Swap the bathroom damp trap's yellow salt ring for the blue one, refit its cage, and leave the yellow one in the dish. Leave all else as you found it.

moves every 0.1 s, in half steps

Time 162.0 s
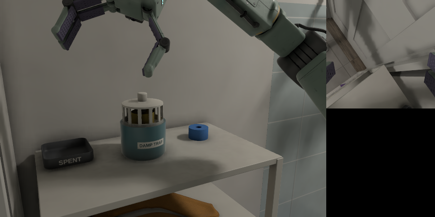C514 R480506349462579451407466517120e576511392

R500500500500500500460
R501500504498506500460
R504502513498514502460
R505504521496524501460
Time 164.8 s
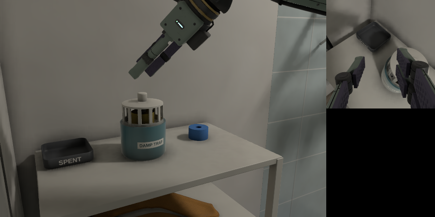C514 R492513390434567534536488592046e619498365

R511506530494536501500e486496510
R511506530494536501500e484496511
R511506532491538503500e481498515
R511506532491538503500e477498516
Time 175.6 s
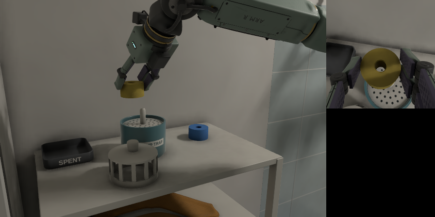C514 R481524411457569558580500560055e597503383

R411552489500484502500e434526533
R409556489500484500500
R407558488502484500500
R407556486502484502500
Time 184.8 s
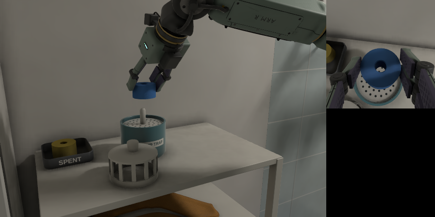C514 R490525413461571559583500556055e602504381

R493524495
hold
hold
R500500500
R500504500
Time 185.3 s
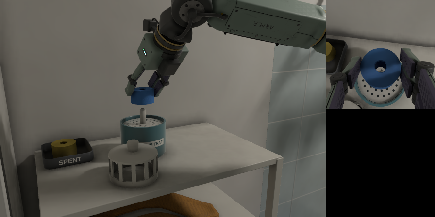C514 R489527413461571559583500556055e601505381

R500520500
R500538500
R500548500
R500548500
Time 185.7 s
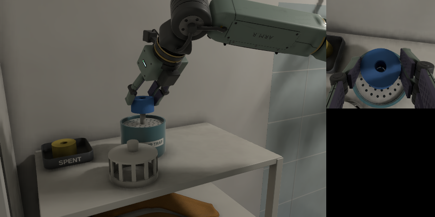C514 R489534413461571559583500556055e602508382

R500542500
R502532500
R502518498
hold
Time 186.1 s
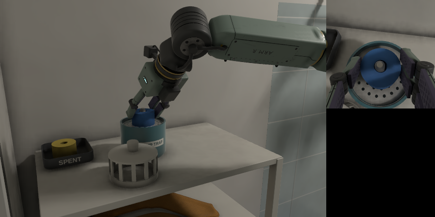C514 R490541413461571559583500556055e603511383

hold
hold
R498500500500500500515
hold
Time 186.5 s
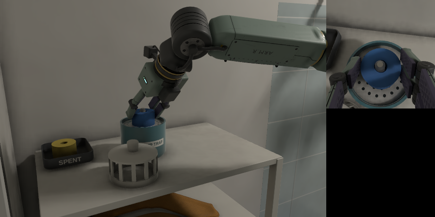C514 R489541413461571559583500556059e603511383

hold
hold
hold
hold
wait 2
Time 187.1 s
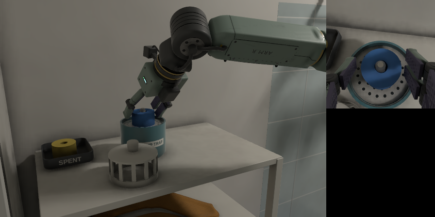C514 R489541413461571559583500556070e603511383

R500476500
R500448500
R500424498
R499420492500498500476
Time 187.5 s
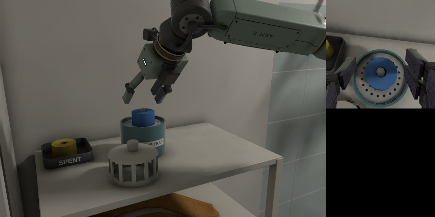C514 R489529412461571559583500556070e602507382

R499442471500494500500
R499476447500490500500
R496510424498488498500
R496530412498486498500
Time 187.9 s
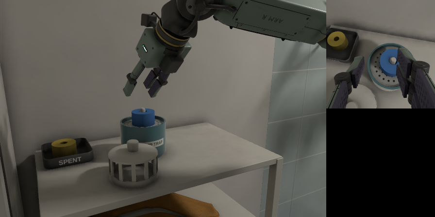C514 R489526400457571555579500562046e602503380

R495540406498484498500
R497540408498484500500
R496532424496486499500
R497524445496490499500
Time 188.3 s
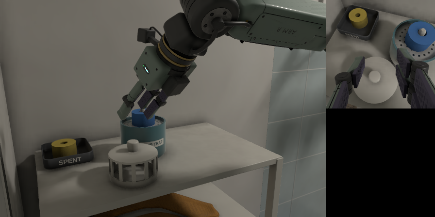C514 R488533383452572550572500569046e602505381

R499514471
hold
R500500500
hold
R498502502
R493514505
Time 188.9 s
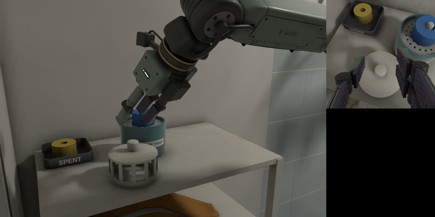C514 R488534380452573549571500570046e601505381

R490528509
R493540507
R497544504
R500540500
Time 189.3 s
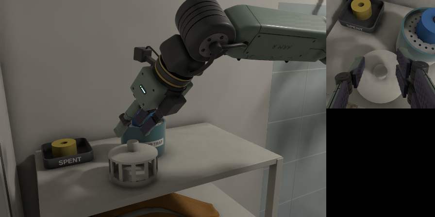C514 R486542382452573549571501570046e601507382

R500532500
R500518500
R500508500
hold
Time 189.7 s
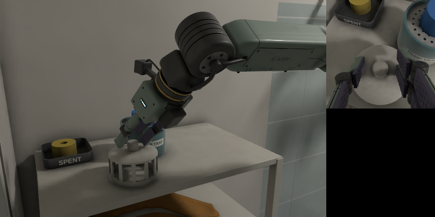C514 R486546382451573549571501570046e601509383

R500500500500500500472
hold
hold
hold
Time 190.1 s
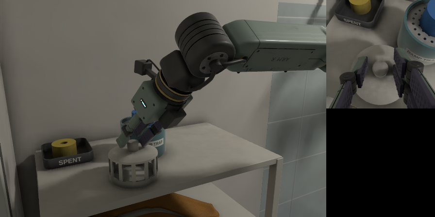C514 R486546382451573549571501570034e601509383

hold
hold
hold
hold
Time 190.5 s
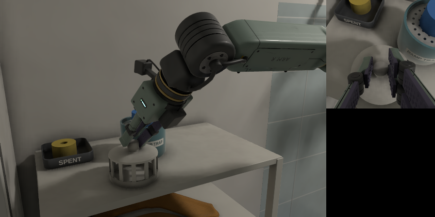C514 R486546382451573549571501570022e601509383

R500500500500500498495
hold
hold
hold
hold
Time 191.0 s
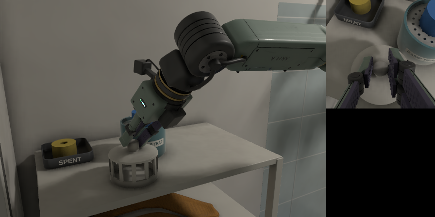C514 R486546382452573549571500570022e601509383

R500476500
R500450500
R500426500
R500412500
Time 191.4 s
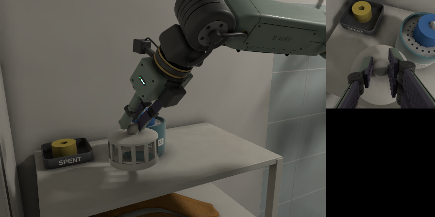C514 R486535382452573549571500570022e600505382

R499404504
R500402512502502502500
R502420535502510502500
R505438556502516500500e483492503
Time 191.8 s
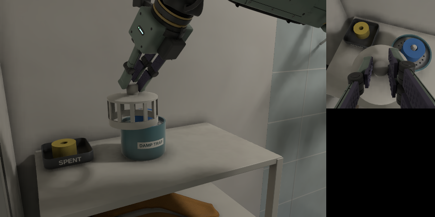C514 R487516387454573551574500567022e599498379

R504466560500516500500e479516517
R503488553500514500500e485518516
R503500531
hold
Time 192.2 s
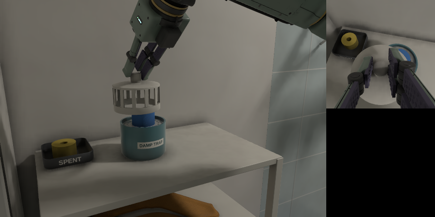C514 R488513395458573554579500561022e596500382

hold
hold
R502500523500504500500
R505500545500506500500
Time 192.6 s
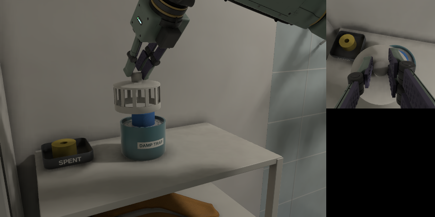C514 R488514398459573555580500560022e596500382

R504500561500506500500
R506502564500506500500
R505512556500506500500
R503524541
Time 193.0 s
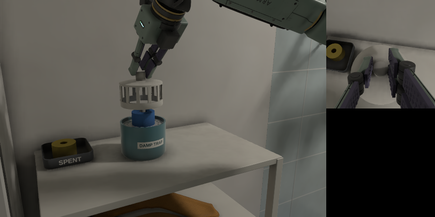C514 R489515410461573556582500557022e597502382

R502532525502502500500
R502536512
R502538502
R500538500
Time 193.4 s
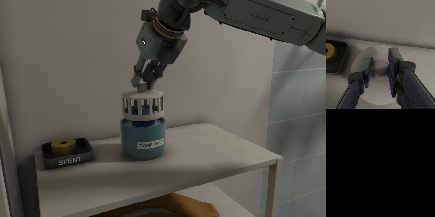C514 R489523413462573557583500556022e599506383

R498534500
R500526500
R502516498
hold
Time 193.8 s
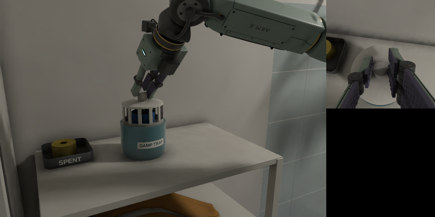C514 R489527413461572557583500556022e600509384

hold
hold
R498500500500500500523
hold
hold
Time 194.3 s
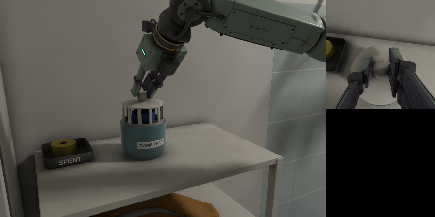C514 R489528413461573557583500556026e600509384

hold
hold
hold
hold
hold
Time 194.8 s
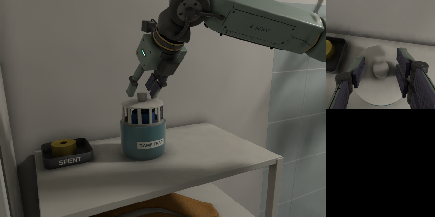C514 R489528413461573557583500556045e599509384

R500478500500500500534
R502454498
R510432488
R519422473e500468488
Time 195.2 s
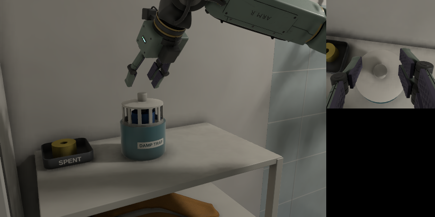C514 R490519412461573557583500556058e599505382

R530434454
R540450442
R538468445
R527480458
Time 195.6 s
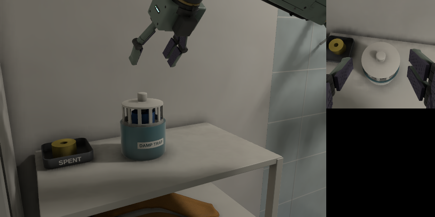C514 R497508401461572557583500556080e603500378

R514490478
hold
hold
hold
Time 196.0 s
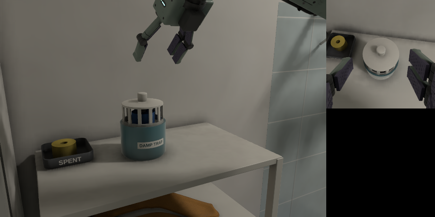C514 R499506398461572557583500556080e604499377

hold
hold
hold
hold
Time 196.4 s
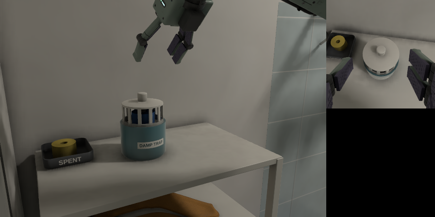C514 R499506398461573557583500556080e604499377

hold
hold
hold
hold
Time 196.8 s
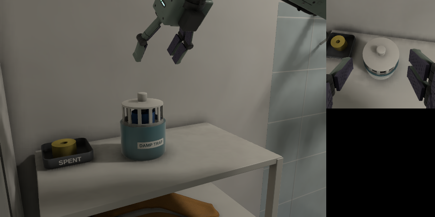C514 R499506398461573557583500556080e604499377

done
